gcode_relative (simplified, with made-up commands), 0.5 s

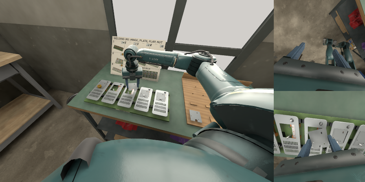R 506 -194 87, 0 1 -100, -35 -94 -1, 55. L 310 331 209, 0 0 -100, -5 -100 0, 94. Base. Head -25 46. Camera 103 -34 482, 63 -30 -72, -43 -90 0

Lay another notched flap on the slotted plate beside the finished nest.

T1 G91 G1 X69.9 Y85.5 Z-4.1 A0.2 B0.1 C-16.2 S49.4
